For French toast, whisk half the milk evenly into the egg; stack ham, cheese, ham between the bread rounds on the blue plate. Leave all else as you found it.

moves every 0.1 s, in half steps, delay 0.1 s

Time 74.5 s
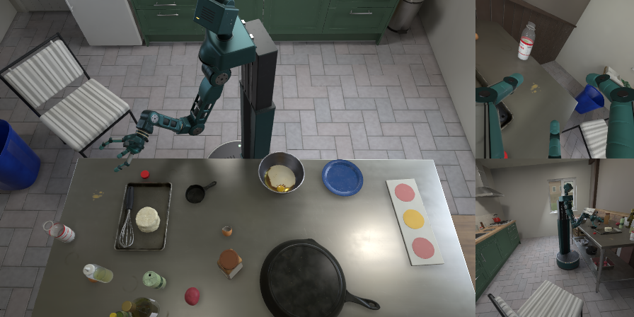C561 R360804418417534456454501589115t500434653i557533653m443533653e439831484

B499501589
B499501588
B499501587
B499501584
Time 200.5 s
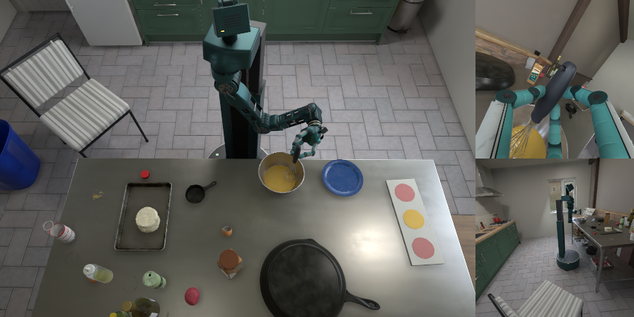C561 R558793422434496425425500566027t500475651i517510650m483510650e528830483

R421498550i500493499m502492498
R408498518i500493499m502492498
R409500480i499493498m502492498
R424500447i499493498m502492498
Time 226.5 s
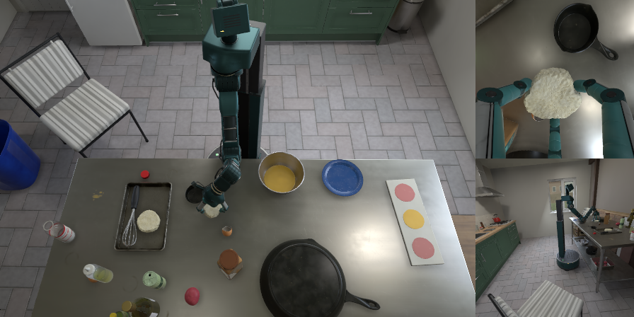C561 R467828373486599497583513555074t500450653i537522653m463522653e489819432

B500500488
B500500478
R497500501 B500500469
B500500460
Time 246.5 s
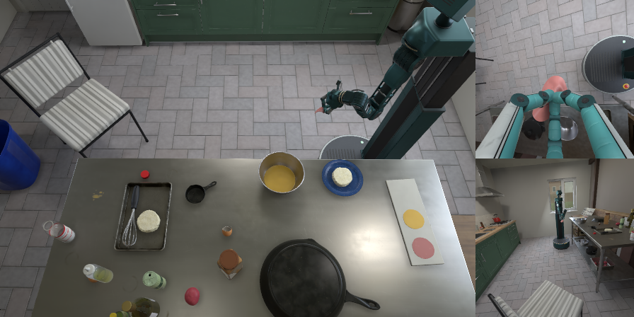C561 R612838517482594529570533437000t500491652i502501648m491505650e674839509

R502492617498540499500t500511495i493496496m510494495
R507492616498538499500t500510495i495497497m508495495
R514490616498538499500t500509496i496498498m507496496
R523488614499536502500t500507497i498499500m504497498
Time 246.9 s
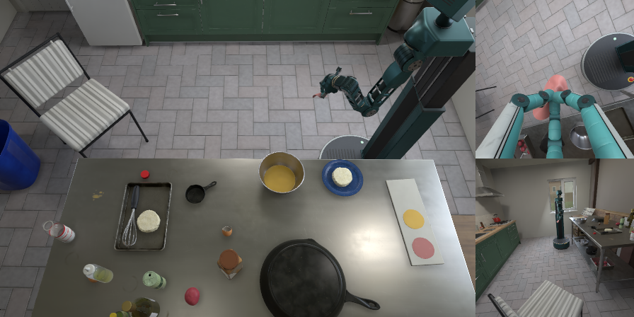C561 R614836541491595531550531419000t500491652i503502648m491505650e669839514

R529486611499536502500t500505498i500500501m502499499
R535482610499534502500i501501501m501499500
R542480609499534502500t500504498i502501501m501500500
R549480607498532503500t500498500i506503503m500500502
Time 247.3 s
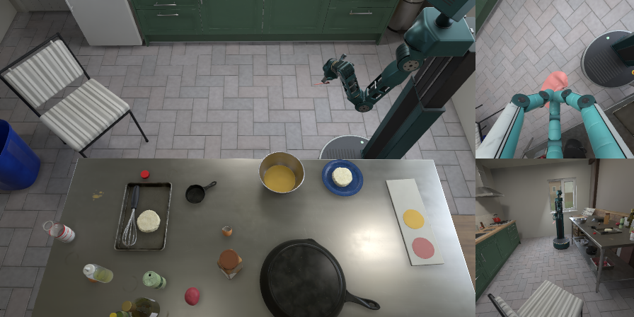C561 R621833564498595530528529409001t500491653i504503650m490506651e665838521

R553478603501532503500
R554478594501528503500m500500501
R536484559502518501500
R514492523
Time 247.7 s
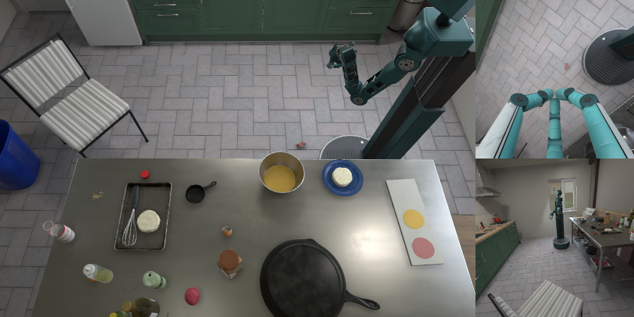C561 R632829584502596529507529404006t500489653i509505652m490506653e662836531

hold
hold
hold
hold
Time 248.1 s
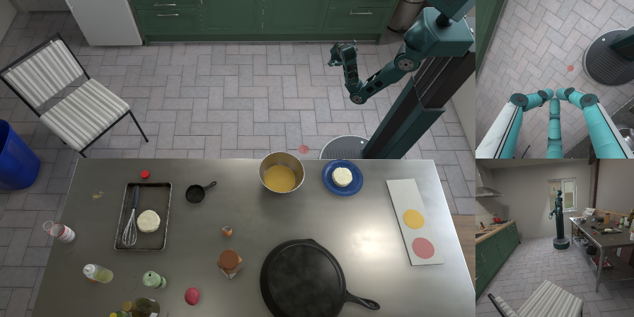C561 R632829584503595530506529405006t500489653i510506653m490506653e661835533

B499500504
B496500514
B492500530
R499500497 B487499547
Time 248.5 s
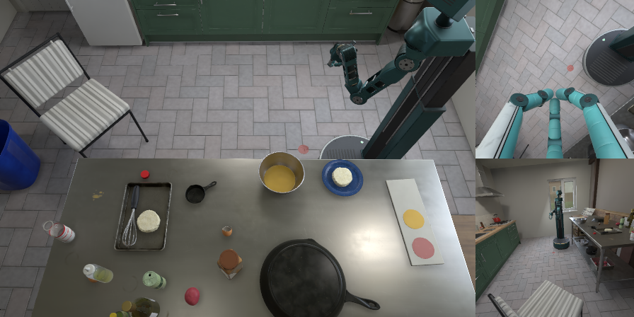C561 R631829583502595530509529405006t500489653i510506653m490506653e662835532

B484499560
B481499568
B480499573
R500500500 B480499575
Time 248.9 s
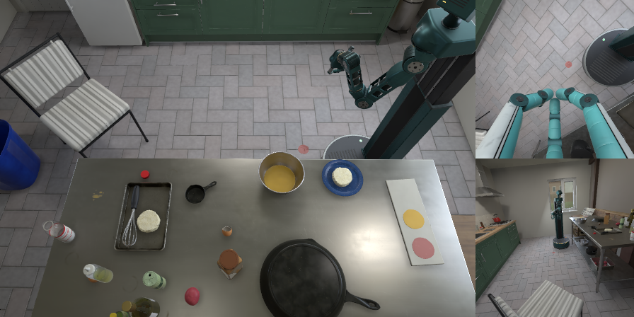C561 R628829569497595530525529408006t500489653i510506653m490506653e666835525

B481499572
B482499564
B485499554
B489499540
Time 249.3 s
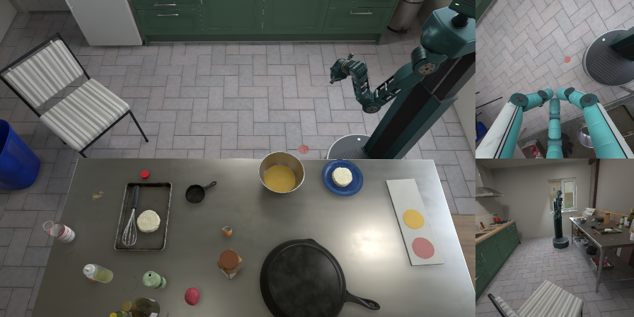C561 R627829553491595529543530415006t500489653i510506653m490506653e673835517

R499500502 B494500523
B498500509
B500500507
R499500502 B500500514
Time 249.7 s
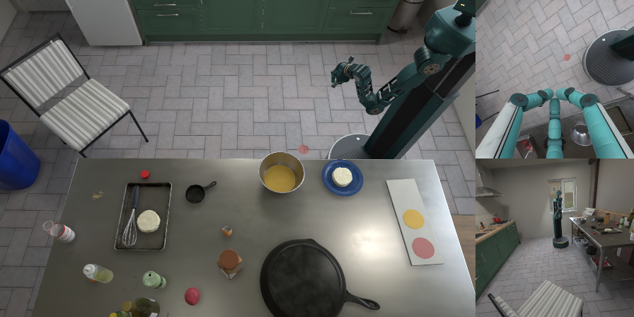C561 R627829548489595528548530417006t500489653i510506653m490506653e676835515

B500500525
R503500499 B500500535
B500500543
R499500497 B500500551
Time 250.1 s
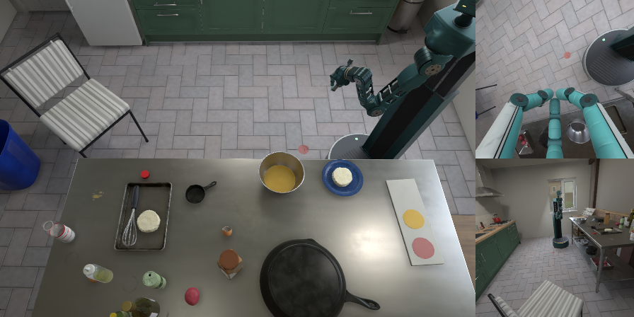C561 R626829541487595527554529421006t500489653i510506653m490506653e677835512

B500500558
B500500565
B500500571
R501500498 B500500577
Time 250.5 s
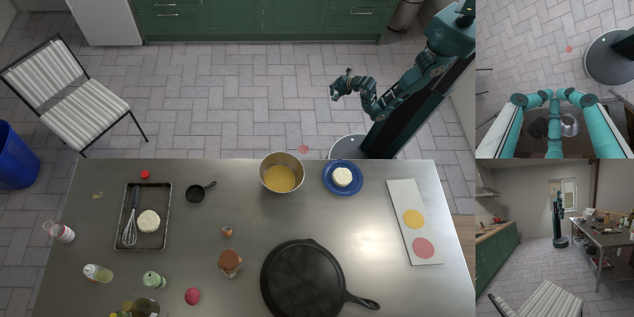C561 R624829523483595524567529432006t500489653i510506653m490506653e679835504

B500500581
B500500583
B500500585
B500500587
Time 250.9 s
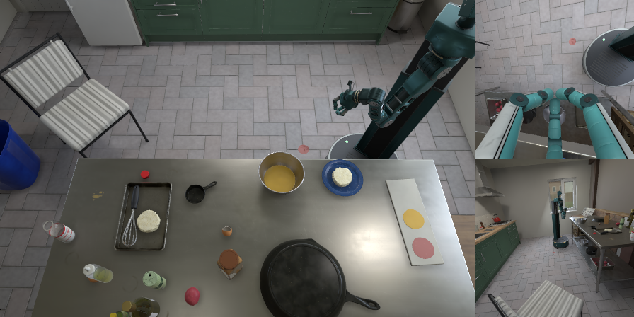C561 R626829500478595520581529449006t500489653i510506653m490506653e684835494

B500500588
B500500586
B500500583
B500500580
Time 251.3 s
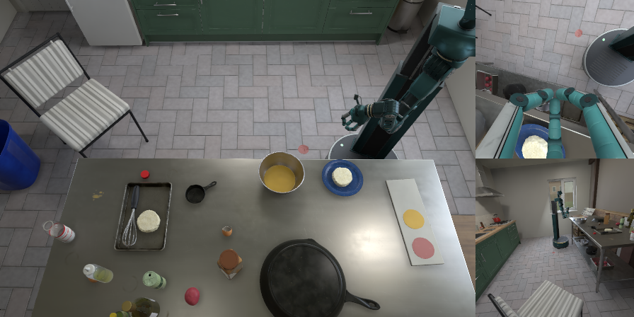C561 R634829476474595514591529470006t500489653i510506653m490506653e692835485

B500500577
B500500571
B500500564
B500500557
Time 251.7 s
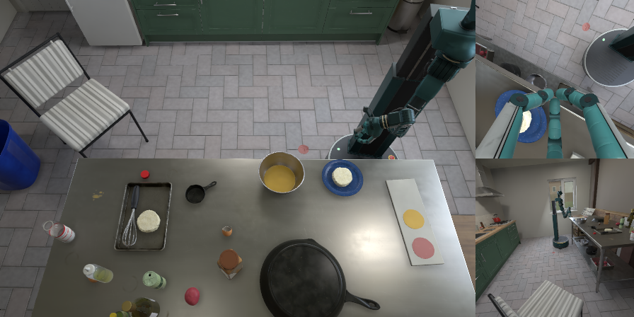C561 R646829458471595508595529490006t500489653i510506653m490506653e700835479

B500500550
B500500543
R497500501 B500500534
B500500524
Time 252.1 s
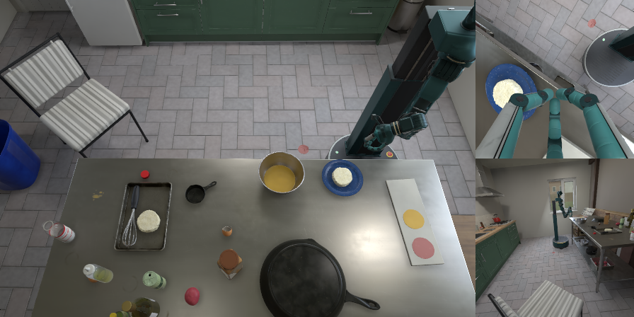C561 R655829448470595504595530504006t500489653i510506653m490506653e707835476

B500500515
R499500502 B501500506
B511500501
B526500499
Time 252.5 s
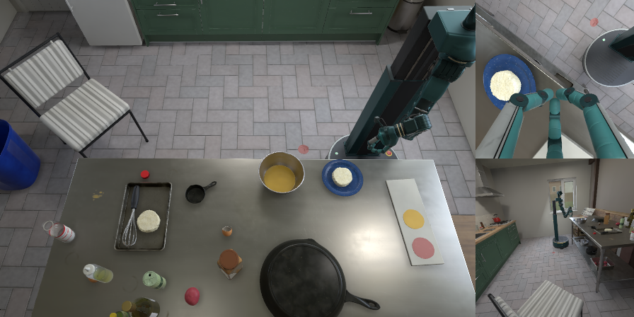C561 R658829445470595502595530507006t500489653i510506653m490506653e709835475

B539500499
B541500500
B533500500
B518500500
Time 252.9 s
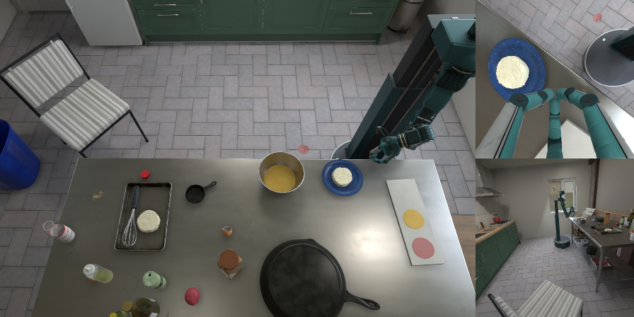C561 R657829430470595503595529507006t500489653i510506653m490506653e709835462

hold
hold
hold
hold
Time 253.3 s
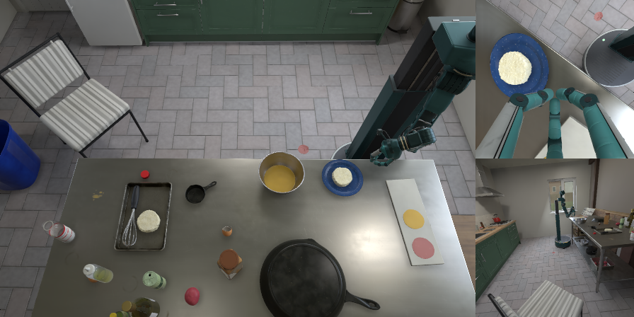C561 R657829429470595502595529507006t500489653i510506653m490506653e709835457

hold
hold
hold
hold
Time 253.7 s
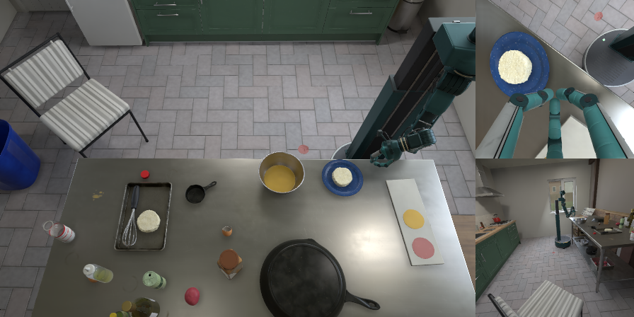C561 R657829428470595503595529507006t500489653i510506653m490506653e709835457

hold
hold
R456496484500504496500
R411490469498508492500
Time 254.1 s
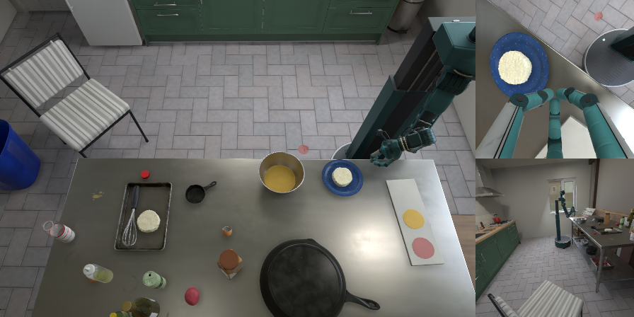C561 R657829428471596503595529507006t500489653i510506653m490506653e709835457

R386486463496510491500
R387486462496510491500
R398486466495508492500
R415486474494504494500
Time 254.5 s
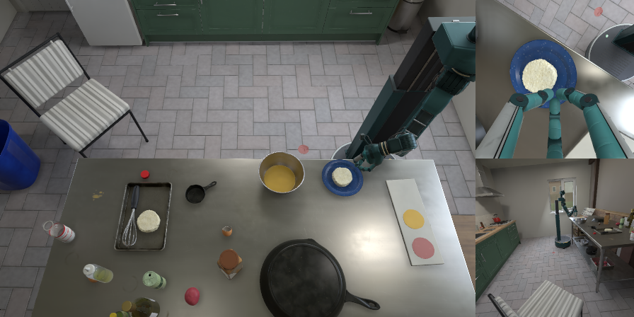C561 R635827420478597503598522500006t500489653i510506653m490506653e694828449

R440490483495502497500
R461494490497500498500
R480498494
hold
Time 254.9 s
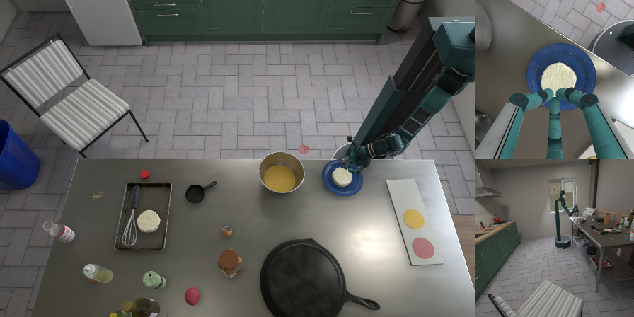C561 R623825417481598501598519498006t500489653i510506653m490506653e684821446

hold
hold
hold
hold
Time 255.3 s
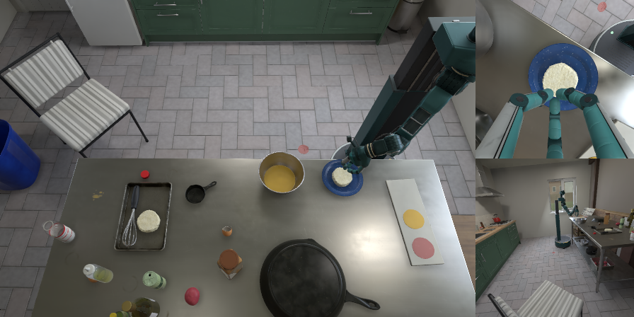C561 R623825417481598501598519498006t500489653i510506653m490506653e684821446

B499500500
B490500500
B477500500
B467500500
